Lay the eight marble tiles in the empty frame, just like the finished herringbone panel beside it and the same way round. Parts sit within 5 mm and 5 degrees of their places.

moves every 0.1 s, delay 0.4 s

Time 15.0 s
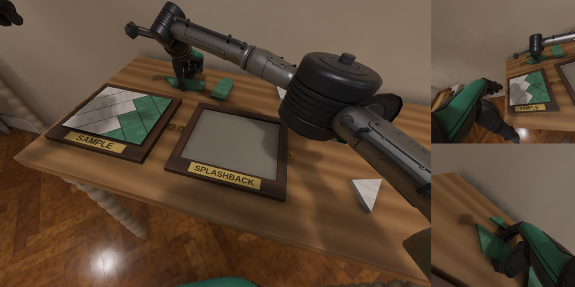C551 R479583383500600500523500597043t515518624i524576625m506576625r490540559l479540553e537537302 L432522306500600500516500401096t515512623i521394624m504394625r487393622l472396602e377514234 E491537

R506470494500493500500
R512471488500486500500
R519477481500479500500r500501499l500501500
R522486476499474500500
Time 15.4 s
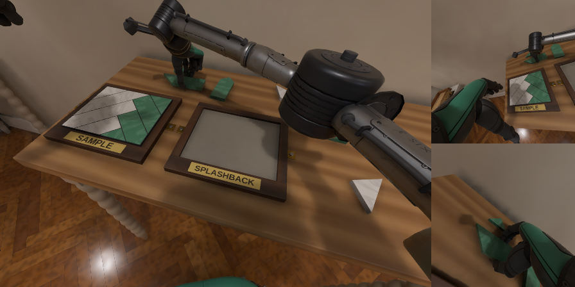C551 R479579383500600500522500598043t515518624i524576625m506576625r490541557l478541551e537534302 L432522306500600500516500401096t515512623i521394624m504394625r487393622l472396602e377514234 E491537

R525492473499470500500
R526496472499467500500
R528498471500465500500
R528499470500465501500
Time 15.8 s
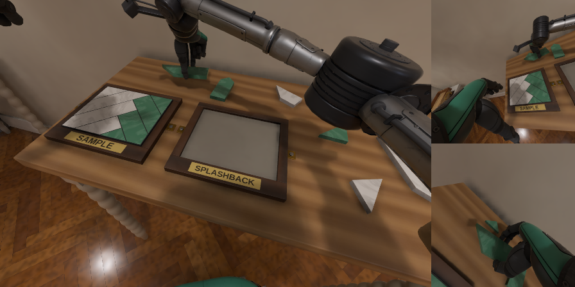C551 R484569378500600500501500600043t515518624i524576625m506576625r490542556l478542551e555534304 L432522306500600500516500401096t515512623i521394624m504394625r487393622l472396602e377514234 E491537

R528500469499465501500
R527500470499465500500
R527499470499465500500
R527499470499465500500
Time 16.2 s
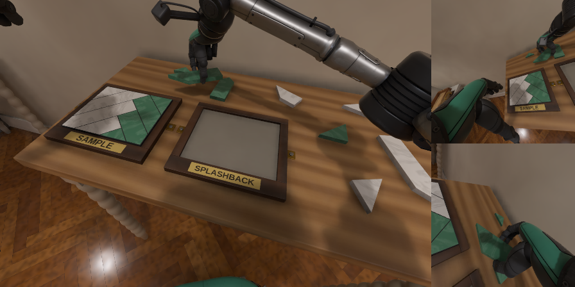C551 R494568367501600501457500590043t515518624i524576625m506576625r490543556l478542551e577538300 L432522306500600500516500401096t515512623i521394624m504394625r487393622l472396602e377514234 E491537

R528500470499465500500e526503483
R528500470499465500500
R527499471499465501500
R527500470499465500500
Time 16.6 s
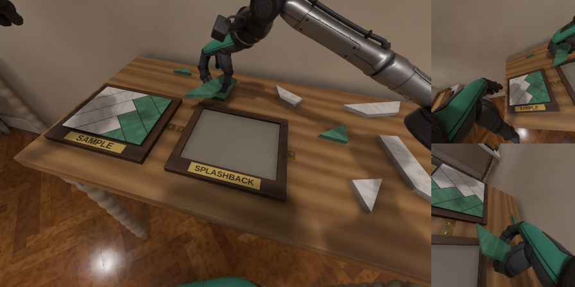C551 R505568355501600500421500561043t515518624i524576625m506576625r490543556l478542551e591542293 L432522306500600500516500401096t515512623i521394624m504394625r487393622l472396602e377514234 E491537

R528500471499465500500
R528501470499465500500
R527505471499466500500
R525510472499468500500e508502492
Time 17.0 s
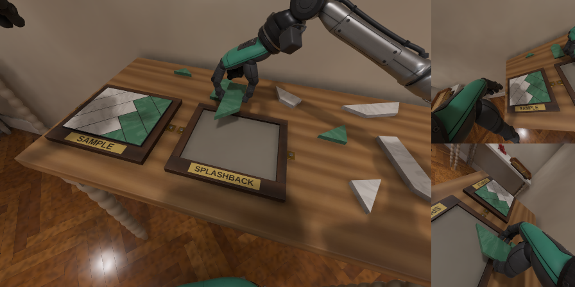C551 R516568343501600500402501517043t515518624i524576625m506576625r490543556l478542551e599543288 L432522306500600500516500401096t515512623i521394624m504394625r487393622l472396602e377514234 E491537

R520517477499474500500e507503493
R514523485499483500500e505505494
R507522492499491500500
R502512497
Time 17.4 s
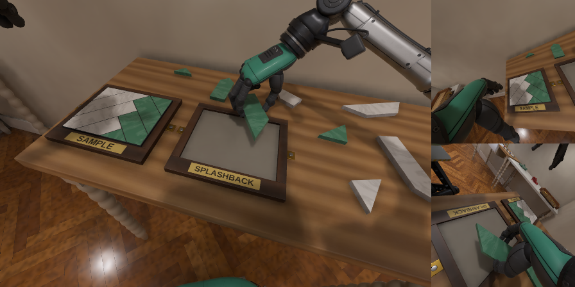C551 R527570331501600501404501471043t515518624i524576625m506576625r490543556l478542551e603545284 L432522306500600500516500401096t515512623i521394624m504394625r487393622l472396602e377514234 E491537

R500503499
hold
hold
R499499500
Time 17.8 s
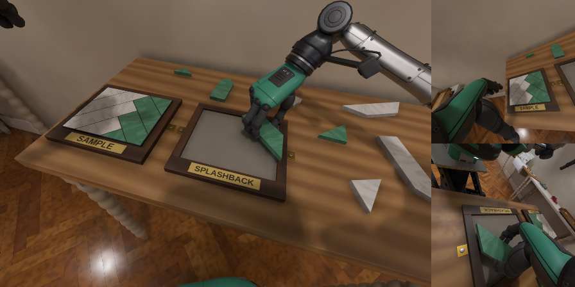C551 R532578326500600500413500451043t515518624i524576625m506576625r490543556l478542551e605546282 L432522306500600500516500401096t515512623i521394624m504394625r487393622l472396602e377514234 E491537

R497500500499500501500
R496501500498500501500
R497502499
R499503499
R500505499
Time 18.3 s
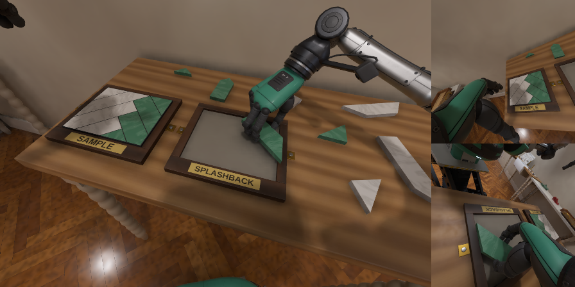C551 R531578326500600500413500451043t515518624i524576625m506576625r490543556l478542551e605547282 L432522306500600500516500401096t515512623i521394624m504394625r487393622l472396602e377514234 E491537

R500505500
R500505500
R500504500
hold
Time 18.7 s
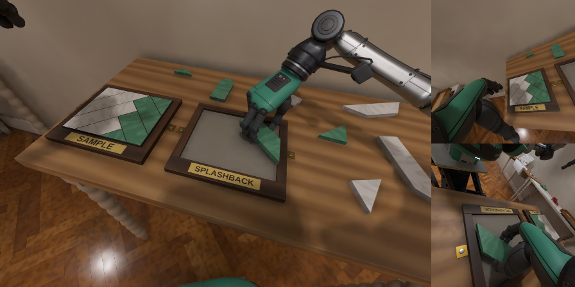C551 R530580326500600498413499451043t515518624i524576625m506576625r490543556l478542551e604548282 L432522306500600500516500401096t515512623i521394624m504394625r487393622l472396602e377514234 E491537

hold
R500500500t501513498i499493499m500493498
Rt500505500i500498500m500497500
Rt500499500i500501500m500501500
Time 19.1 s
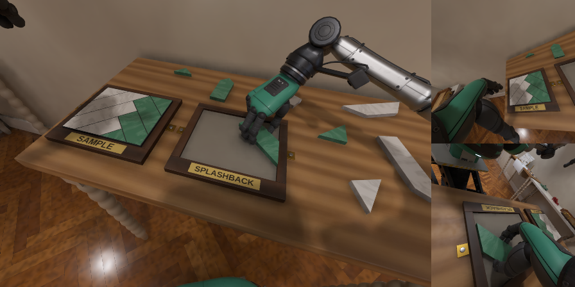C551 R530582326500600498413499451043t515518624i524576625m506576625r490543556l478542551e604548282 L432522306500600500516500401096t515512623i521394624m504394625r487393622l472396602e377514234 E491537

Rt500499500i500501500m500501500
Rt500498500i500502500m500502500
Rt500498500i500502500m500502500
Rt500496500i500504500m500504500
Rt500495500m500503500
Ri500502500
Rt500497500
R500499499t499502500i500498500m500497500r500498510l501497509
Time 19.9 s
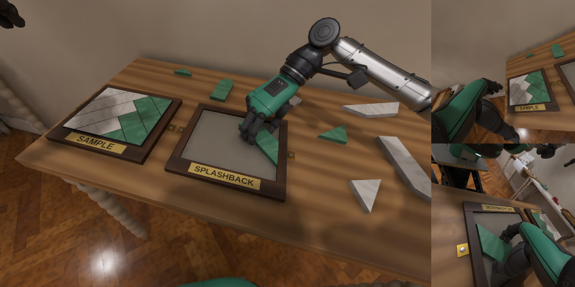C551 R530582326500600498413499451052t516514624i524581626m507581626r490543556l478542551e604548282 L432522306500600500516500401096t515512623i521394624m504394625r487393622l472396602e377514234 E491537

R500492499t500509500i500492500m500492500
R501482500t500504500i500495500m500495500
R502469501500502500500t500506500i499497500r500500502l500500501
R505461502500506500500t500511498i499495499m500495498r500500498l500500498
R512456504500515500500t501517497i499492499m499492498r500500497l501500497
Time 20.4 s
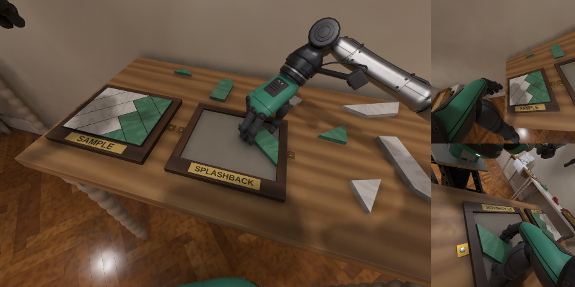C551 R530581326500600498413499451050t515514624i524579626m507578626r490540563l479539558e604548282 L432522306500600500516500401096t515512623i521394624m504394625r487393622l472396602e377514234 E491537

R521456507500525500500t500500501i500496500m500496500r500500501l500500501e518480486
R527463509500532500500t500496501i501500500m500501501e523481478
R528474511500535500500t500502500i500498500m500498500r500500501l500500501e524485473
R528482511500535500500t500501500i500499500m500500501r500500501l501500500
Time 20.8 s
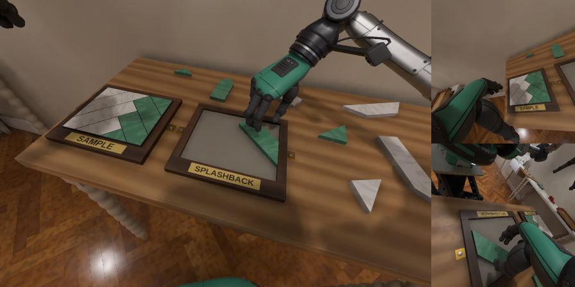C551 R533567327500600498409499459030t515526623i523572625m506572624r490541564l479539558e605544282 L432522306500600500516500401096t515512623i521394624m504394625r487393622l472396602e377514234 E491537

R529485511500535500500t500506499i500497499m500497499r500500499l501500499
R529486511500535499500t499496501i500501501m500501501r500500501l500500501
R528486511500535499500
R528486511501535499500i500501501
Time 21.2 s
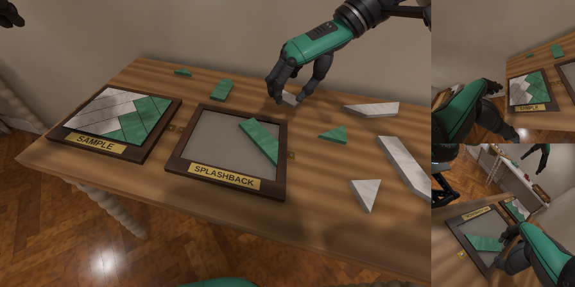C551 R543555331499600499400499505027t516527623i523569625m506570625r490540565l479539559e614537272 L432522306500600500516500401096t515512623i521394624m504394625r487393622l472396602e377514234 E491537

R528486511501535499500
R528487510500534500500
R526488510500531500500
R521490508500526500500
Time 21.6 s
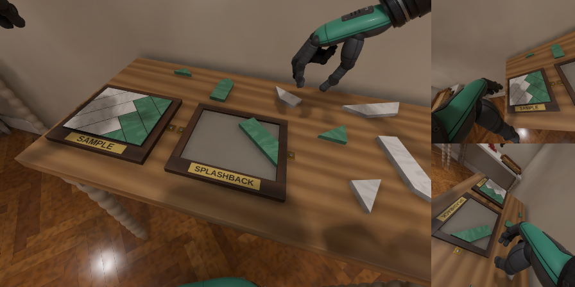C551 R555549335500600500414500551031t515524624i524570626m506570626r490540566l478539560e620534262 L432522306500600500516500401096t515512623i521394624m504394625r487393622l472396602e377514234 E491537

R515492506500519499500
R508495503500511499500
R503498501
hold
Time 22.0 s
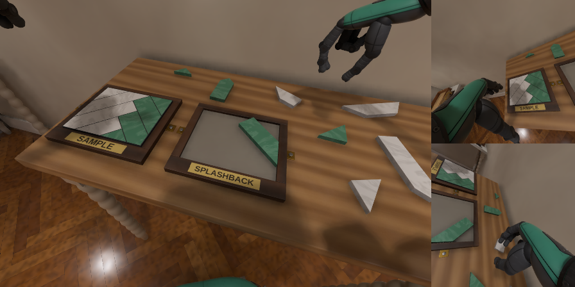C551 R565545339500600500443500582032t515524624i524570626m506571626r490540566l478539560e623531257 L432522306500600500516500401096t515512623i521394624m504394625r487393622l472396602e377514234 E491537

R500500500500500500500
hold
B500498498
B499492491
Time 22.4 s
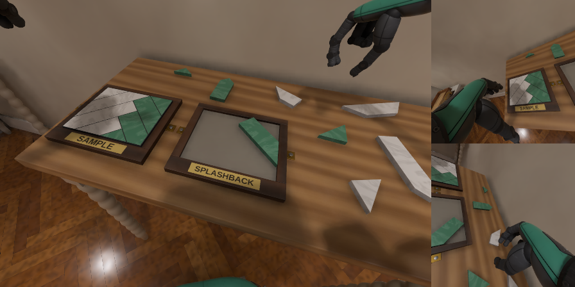C551 R568543340500600500452500588032t515524624i524570626m506571626r490540566l478539560e623531257 L432522306500600500516500401096t515512623i521394624m504394625r487393622l472396602e377514234 E491537

B498481481
B497470470
B495460461
B494453452
B492447446
B492444442
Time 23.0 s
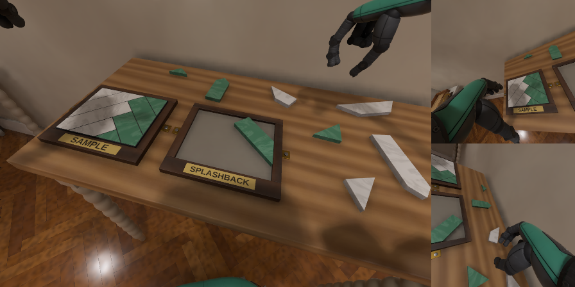C550 R568543340501600500452500588032t515524624i524570626m506571626r490540566l478539560e627531256 L432523306500600500516500401096t515512623i521394624m504394625r487393622l472396602e381514236 E491537

B491442441
B492443442
B492445445
B494451450
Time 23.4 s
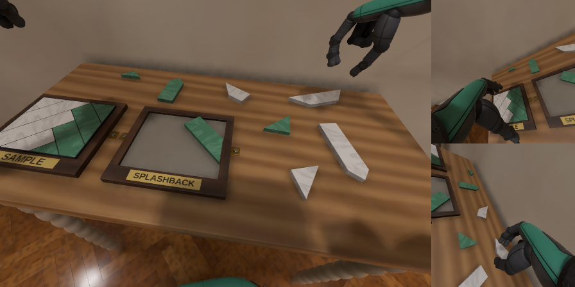C551 R568544340500600500452500588032t515524624i524570626m506571626r490540566l478539560e627531255 L432522306500600500516500401096t515512623i521394624m504394625r487393622l472396602e381514237 E491537

B495458457
B496467465
B497476476
B498487487
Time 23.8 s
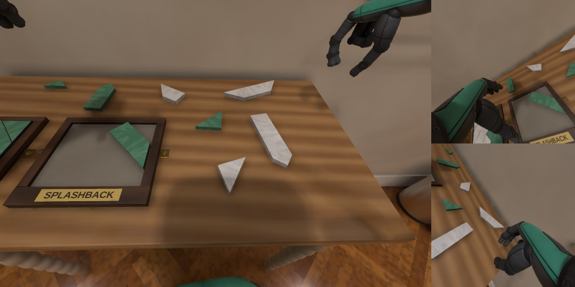C551 R567544340500600500452500588032t515524624i524570626m506571626r490540566l478539560e625531255 L432522306499600500516500401096t515512623i521394624m504394625r487393622l472396602e380514236 E491537

hold
hold
hold
hold
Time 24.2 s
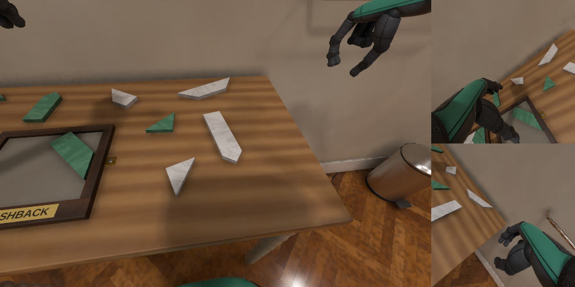C551 R567544340500600500452500588032t515524624i524570626m506571626r490540566l478539560e622531257 L432522306499600500516500401096t515512623i521394624m504394625r487393622l472396602e377514235 E491537

hold
hold
hold
hold
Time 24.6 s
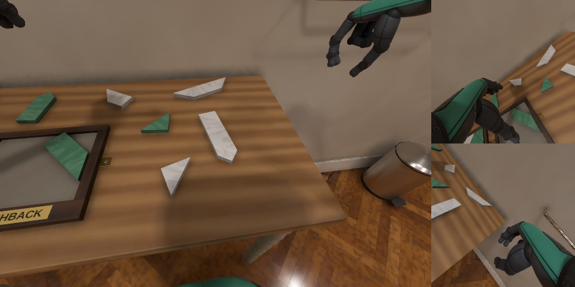C551 R568543340500600500452500588032t515524624i524570626m506571626r490540566l478539560e623531257 L432522306500600500516500401096t515512623i521394624m504394625r487393622l472396602e378514234 E491537

E503500
E521498
E551494
E581490
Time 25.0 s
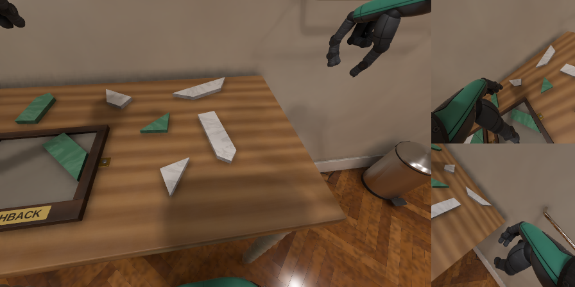C551 R567544340500600500452500588032t515524624i524570626m506571626r490540566l478539560e623531257 L432522306500600500516500401096t515512623i521394624m504394625r487393622l472396602e377514234 E491537

E595489
E586490
E557494
hold
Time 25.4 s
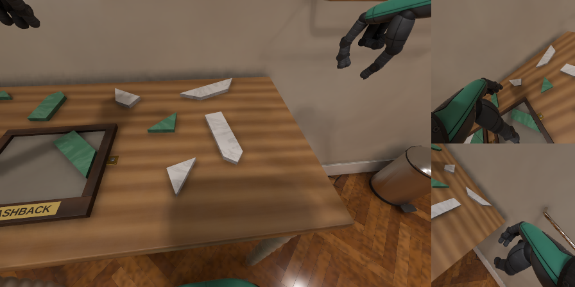C550 R578544333500600500461500592032t515524624i524570626m506571626r490540566l478539560e625531245 L440522312500600500506500400096t515512623i521394624m504394625r487393622l472396602e378514246 E497537

hold
hold
hold
hold
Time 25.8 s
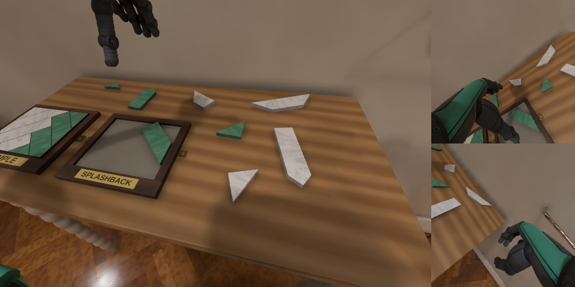C547 R608545302500600500492500600032t515524624i524570626m506571626r490540566l478539560e624532203 L470523326500600500474500403096t515512623i521394624m504394625r487393622l472396602e391515283 E516535

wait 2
Lr500503501
Li501500500m501500500r500525500l501510505
Li502500500m502500500r501555484l504540505
Li502500500r502559458l507562483
Lr502538446l506552457
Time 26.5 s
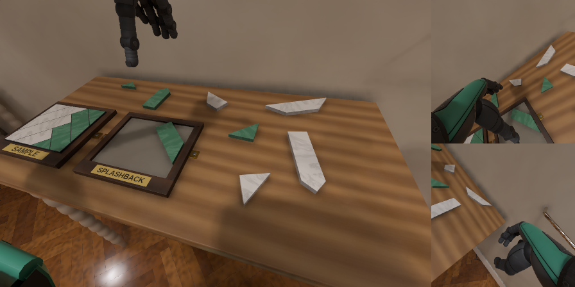C547 R609545299500600500494500600032t515524624i524570626m506571626r490540566l478539560e624532201 L472523326500600500472500404096t515512623i521394624m504394625r487394622l472396602e392515285 E517534

Lr501513462l503525456
Lr501501484l500502475
Lr501500496l500499491
L502500501t500497501i501506501m500503500l501499496
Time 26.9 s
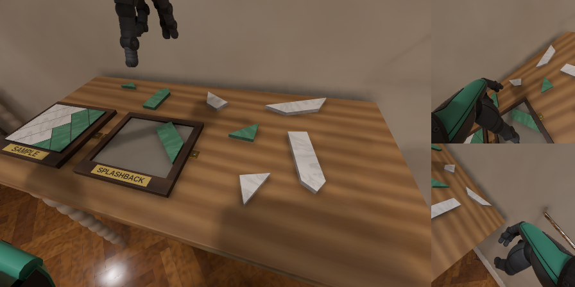C547 R609545299500600500494500600032t515524624i524570626m506571626r490540566l478539560e624532201 L472523326500600500472500404096t515512623i523394624m506394625r489459583l478458587e392515285 E517534

L509503504500499500500t500491501i501512501m500509500r500500499
L518506508500497500500t500489501i500514501m500512500
L529510513500496500500t500488500i500512500m500512500l500500499
L539513517500495500500t500488500i500504500m500512500
